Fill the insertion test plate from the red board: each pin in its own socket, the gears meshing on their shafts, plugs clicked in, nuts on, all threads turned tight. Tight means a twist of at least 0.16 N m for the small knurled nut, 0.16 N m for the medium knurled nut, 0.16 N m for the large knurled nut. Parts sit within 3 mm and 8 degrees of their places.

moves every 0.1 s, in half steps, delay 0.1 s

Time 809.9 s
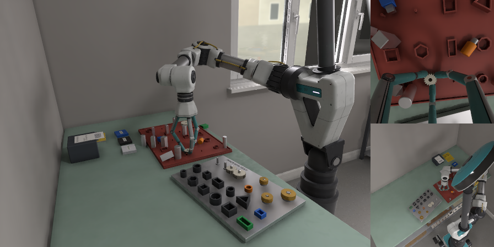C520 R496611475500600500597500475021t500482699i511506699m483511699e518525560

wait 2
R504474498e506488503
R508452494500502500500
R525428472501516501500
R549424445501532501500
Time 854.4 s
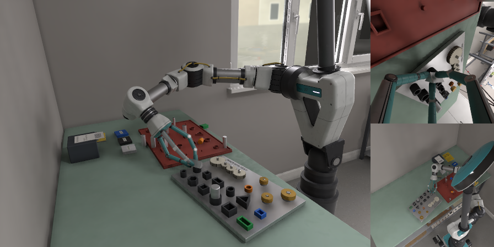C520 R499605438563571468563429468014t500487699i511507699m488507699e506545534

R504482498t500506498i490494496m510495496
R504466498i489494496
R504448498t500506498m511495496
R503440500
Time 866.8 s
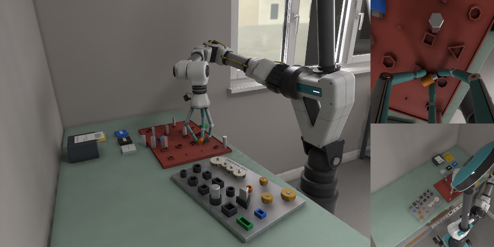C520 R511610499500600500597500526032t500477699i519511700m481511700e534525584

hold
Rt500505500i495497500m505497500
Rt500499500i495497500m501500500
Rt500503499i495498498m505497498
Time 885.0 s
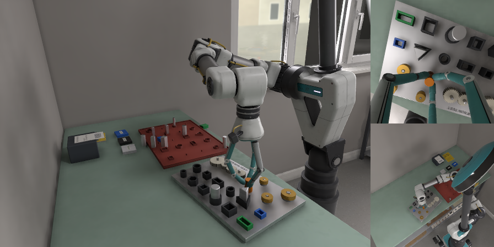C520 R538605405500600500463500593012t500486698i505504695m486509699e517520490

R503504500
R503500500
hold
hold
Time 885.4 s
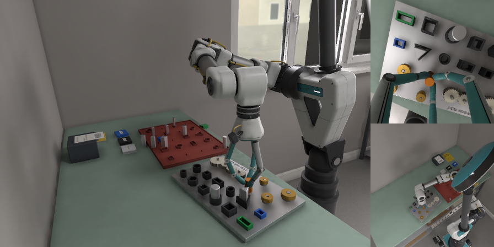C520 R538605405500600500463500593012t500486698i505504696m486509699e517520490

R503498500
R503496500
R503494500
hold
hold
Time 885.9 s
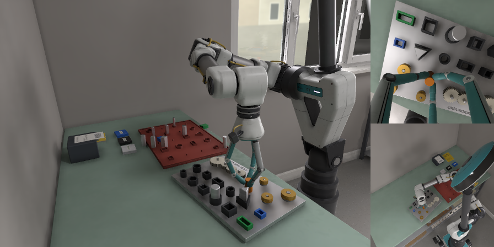C520 R538605405500600500463500593012t500486698i505504696m486509699e517520490

Rt500522492i479488489m529481486
Rt500507498i493496497m510493497
Rt500499500i501500500m499500500
Rt500499500i501501500m499501500
R501498499t500499500i501501500
Rt500499500i501501500m499501500
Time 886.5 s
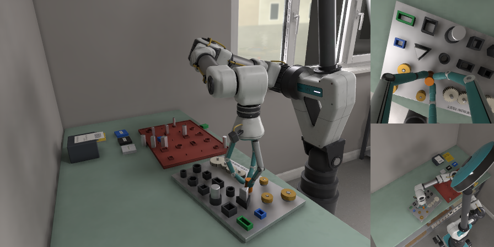C520 R538604405500600500463500593018t500483698i507505697m484511700e517520491

Rt500496500i506503501m497502500
Rt500494500i510505501m496501499
Rt500495501i509505502
Rt500499501i506503502
R503496500i504502501
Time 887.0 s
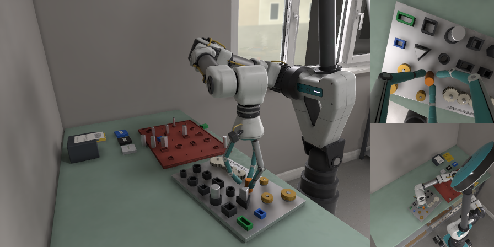C520 R538604405500600500463500593031t500477699i516510698m480512699e517520490

R503474500t500501500
R500452508t500497500i504502500m498501500
R497432540500502500500t500491500i508504500m493504500
R492428578500504500500t500489500i509505500m492504500
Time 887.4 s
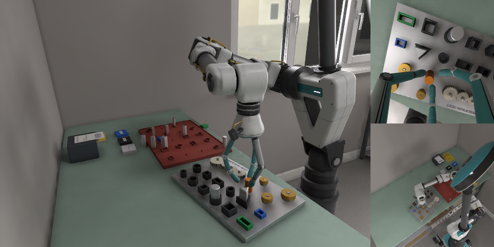C520 R538602405500600500463500593035t500477699i520512699m479512699e517518491

R486444621500506500500t500493500e483466624
R483466648500508500500
R480486664500508500500
R480494670500508500500
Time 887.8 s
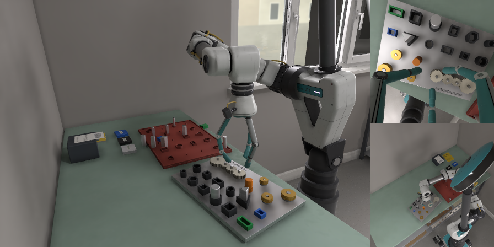C520 R536593420500600500465500594054t500467699i529517699m471516699e515513507

R479498671501510501500e500510674
R480498673503510500500e510518678
R480500673503510500500e523524681
R480498673503508500500e536532682
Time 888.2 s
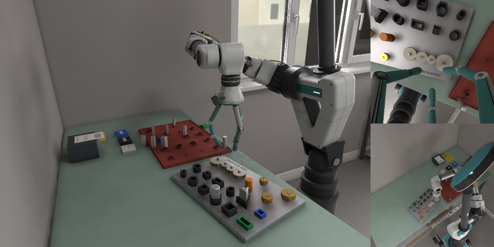C520 R532592447499600499470501595054t500467699i529517699m471516699e515514535

R480500673503508500500e549542680
R479500671503508500500e561552681
R479498671503510500500e575560677
R480498673503510500500e591566672
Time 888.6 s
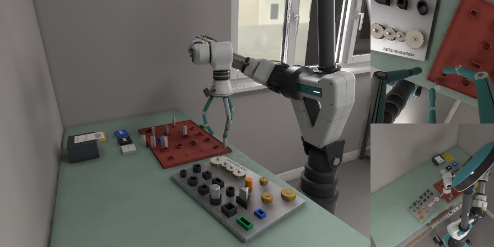C520 R528592474499600499474501597054t500467699i529517699m471516699e522519563

R481498671503510500500e603572661
R481500671503510500500e614582652
R480498670503508500500e621588640
R479498671501508499500
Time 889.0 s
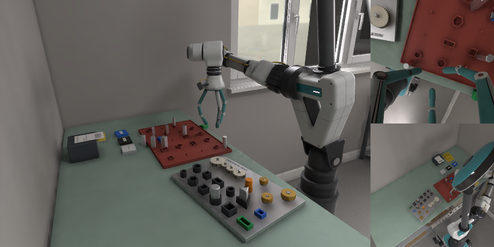C520 R525592501499600499479501598054t500467699i529517699m471516699e537530589

R480498673503508500500
R480500670503510500500
R481508663
R484518647503508500500
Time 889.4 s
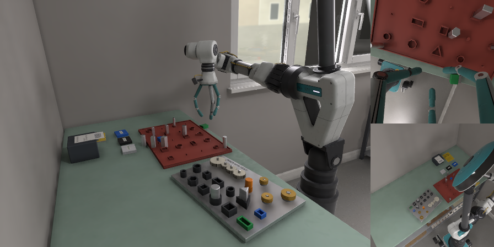C520 R521592531500600499484501599054t500467699i529517699m471516699e561548609

R489534608
R495544565
R497536530
R499522510
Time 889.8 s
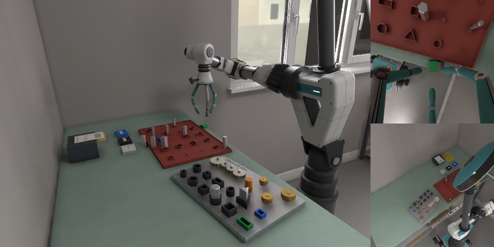C520 R519597547500600499487501599054t500467699i529517699m471516699e571555613

hold
hold
hold
hold
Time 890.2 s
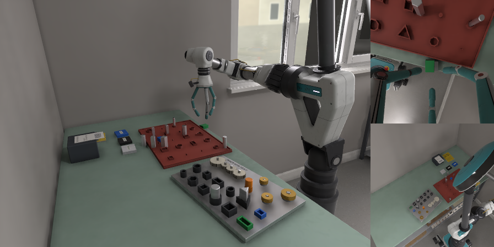C520 R519600549500600500487500599054t500467699i529517699m471516699e573556614

R503520497
R503542497500498500500e519520503
R504556498
R504556498
R503540497
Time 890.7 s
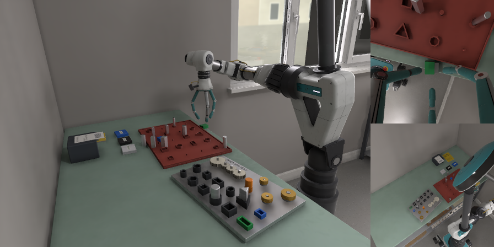C520 R519606549500600500487500599054t500467699i529517699m471516699e574558614

hold
hold
hold
hold
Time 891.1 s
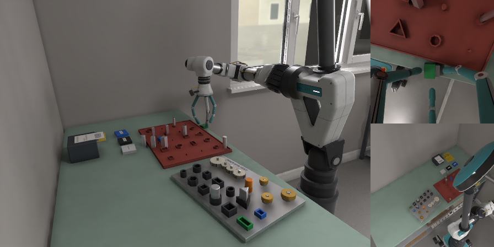C520 R519610549500600500486500599054t500467699i529517699m471516699e575558614

hold
R504500498
R504504498500498503500
R503506500
R503508500
R503508500
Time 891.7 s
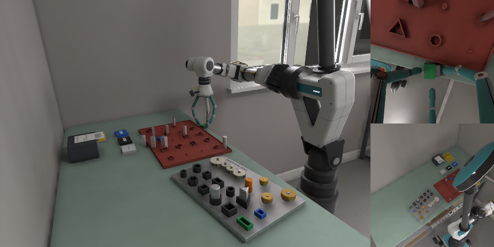C520 R519611549499600500486500599054t500467699i529517699m471516699e576559614

R503508497
R503506497
hold
hold
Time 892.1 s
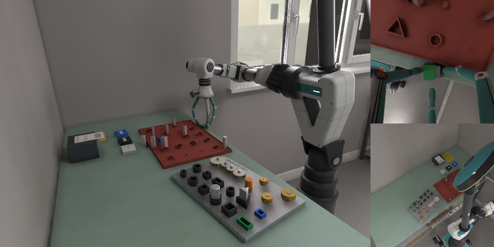C520 R519612549499600500485500599054t500467699i529517699m471516699e576559615

R503498500
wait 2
Rt500506500i496498500m504498500
Rt500511500i491495500m509495500
Rt500512500i490495500m510494500
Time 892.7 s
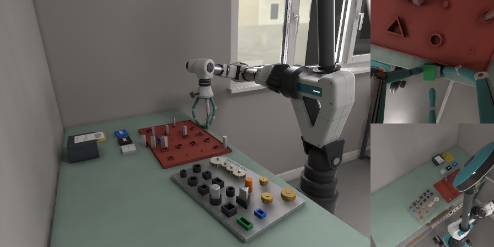C520 R519613549499600500485500599052t500468700i529516699m472516699e577559615

Rt500505500i497498500m504498500
Rt500499499i502500500m504498500
Rt500505498i495495498m503498499
Rt500510498i489492497m509495498
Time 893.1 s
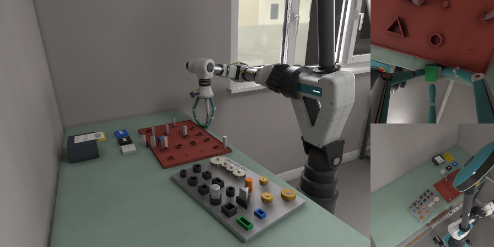C520 R519613549499600500485500599038t500475700i524516700m481511699e577559615

Rt500513497i484490495m512493496
Ri485488495
Ri487486495m504498498
Ri488486496
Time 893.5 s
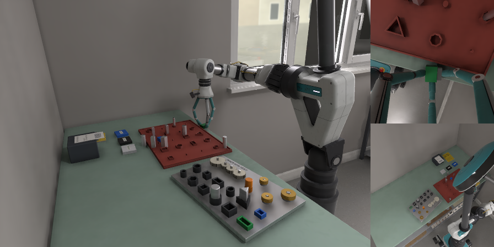C520 R519613549499600500485500599028t500478699i521517699m490506697e577559615

Ri489485496
hold
hold
R503472497
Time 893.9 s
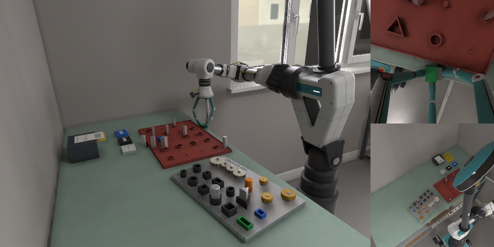C520 R519613549499600500485500599028t500478699i522517699m490506696e577559615

R501446490500498500500i489485496m504500499
R495420461500492500500
R487412424501486499500
R479430382501478499500
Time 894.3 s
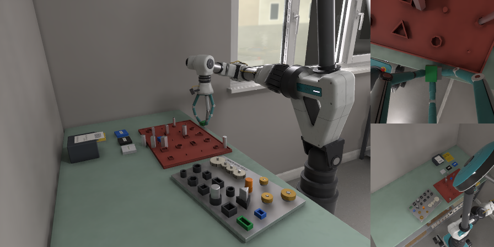C520 R519605546499600500483500599028t500478699i523516699m491507696e570555613

R473456350501472499500
R471480332500468500500e363410416
R470492323500466500500e362412399
R471496322500466500500e369418386
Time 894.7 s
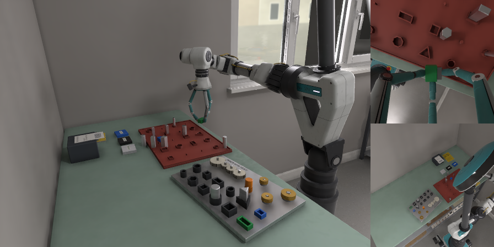C520 R515598528500600501471499596028t500478699i523516699m491507696e553544605

R471496322497466500500i488484495m502500499e378430372
R469498322497466500500e389438366
R469498322497466500500
R471498322497466500500
